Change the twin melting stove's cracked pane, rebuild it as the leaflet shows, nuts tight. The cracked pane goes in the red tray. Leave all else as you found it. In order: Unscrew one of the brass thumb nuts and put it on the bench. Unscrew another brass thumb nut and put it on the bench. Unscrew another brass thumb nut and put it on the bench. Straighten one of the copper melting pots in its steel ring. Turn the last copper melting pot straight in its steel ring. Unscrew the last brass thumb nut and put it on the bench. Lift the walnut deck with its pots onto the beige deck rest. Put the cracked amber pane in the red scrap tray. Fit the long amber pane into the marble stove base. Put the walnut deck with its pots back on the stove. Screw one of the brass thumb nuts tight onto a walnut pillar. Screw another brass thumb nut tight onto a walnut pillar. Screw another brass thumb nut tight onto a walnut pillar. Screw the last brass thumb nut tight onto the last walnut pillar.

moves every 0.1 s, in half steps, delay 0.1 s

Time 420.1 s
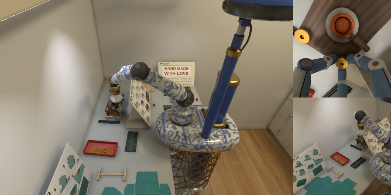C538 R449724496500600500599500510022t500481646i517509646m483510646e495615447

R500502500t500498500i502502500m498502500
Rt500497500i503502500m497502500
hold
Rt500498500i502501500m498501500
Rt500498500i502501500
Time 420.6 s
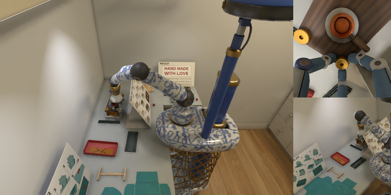C538 R449724496500600500599500510029t500478646i519512646m480512646e494615447

R500498500500496500500
R500496500500476500500m499500500
R500496500500452500500
R500496500500424500500
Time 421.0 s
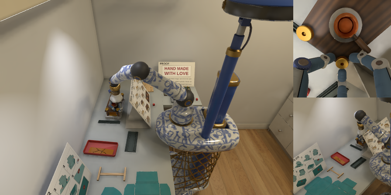C538 R449724496500600500597500523032t500476646i521512646m479512646e495614448

R500498500500402500500
R500500500500394500500
R501500501500392500500
R500498500497392500500
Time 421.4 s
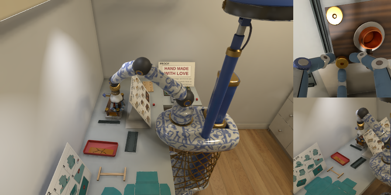C538 R449724496500600501556499583032t500476646i521512646m479512646e497611453

R500500500497392500500
R499500501500392500500
R500500500500392500500
R500498500499392501500
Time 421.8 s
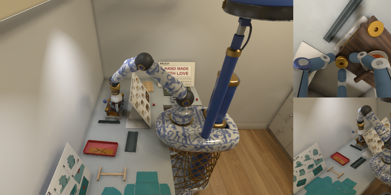C538 R449724496500600501477499597032t500476646i521512646m479512646e500608461

R500498500499392501500
R500500500500392500500
R500500500499392499500
R500498500499392499500
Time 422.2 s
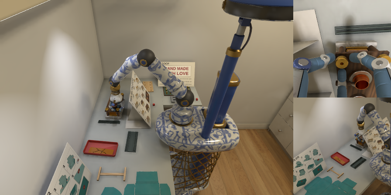C538 R449724496500600500412500548032t500476646i521512646m479512646e502606468

R500498500500392500500
R500500500500392500500
R500500500500394500500
R500500500499394501500e510500526
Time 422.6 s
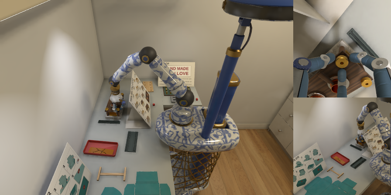C538 R449724496500600501405500468032t500476646i521512646m479512646e505605475

R500500500499392501500
R500500500500392500500
R500500500500392500500
R500500500500392500500
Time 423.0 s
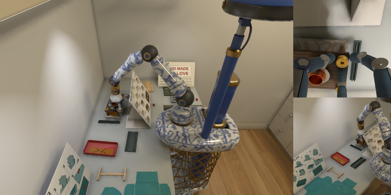C538 R449724496500600500460500409032t500476646i521512646m479512646e507606482

R500498500500392500500
R500498500500392500500
R500500500500396500500
R500502500500416500500
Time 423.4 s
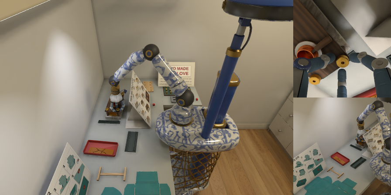C538 R449724496500600500540500408032t500476646i521512646m479512646e509607489

R501502499500438500500t500502500i499499500m502499500
R501502499500468500500t500507500i494496500m507496500
R500500500t500504500i498498500m502499500
R500500500500500500500t500503499i495497498m505497498
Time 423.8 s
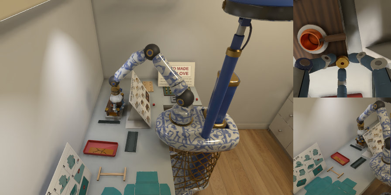C538 R449724496500600500572500430025t500480646i519511646m482510647e511608493

R500500500t500506498i491495496m509495496
Rt500504499i494497498m506497498
R500498500500504500500t500503499i496497499m504498499
R500498500500522500500i495497498m504498498
R500500500500548500500t500504498i493496497m506497497
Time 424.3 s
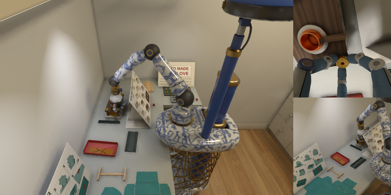C538 R449724496500600500569500428021t500482646i517510646m484509646e511608493

R500500500500576500500
R500500500500598500500i492497497m506495497
R500500500500606500500t500505498i491497496
R500500500500608500500t500506497i490496495m507494496
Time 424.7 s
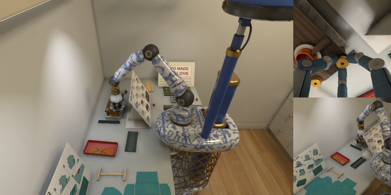C538 R449724496500600500514500401020t500482646i517509646m485509645e509607488

R500500500500608500500
R500498500500608500500
R500498500500608500500i490497496
R500500500501608499500
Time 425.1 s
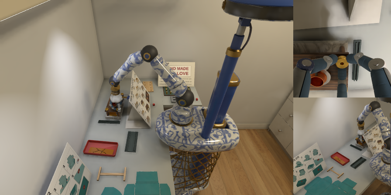C538 R449724496500600500436500423020t500482645i516508645m485508645e507606482

R500500500501608499500
R500498500500608500500
R500498500500610500500
R500500500500608500500
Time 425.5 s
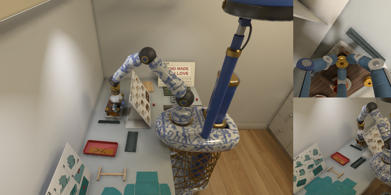C538 R449724496500600500400500495020t500482645i516509645m485508645e504606474

R500500500500608500500
R500498500500608500500
R500498500500608500500
R500500500501608499500
